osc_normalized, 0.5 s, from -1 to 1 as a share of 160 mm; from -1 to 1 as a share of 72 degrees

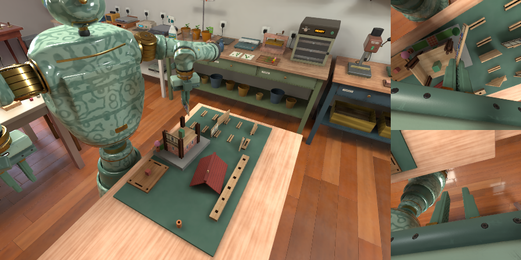R 374 -360 277, -1 0 -100, 24 -97 0, 24. L 314 240 211, 0 1 -100, 45 89 0, 3. Base. Camera 894 -297 710, -53 55 -64, 72 70 1

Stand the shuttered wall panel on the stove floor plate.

[0.000, 0.000, 0.000, 0.000, 0.000, 0.000, 0.57, 0.028, -0.358, 0.027, -0.007, -0.005, -0.490, 1.00, 0.000, 0.000, 0.000]
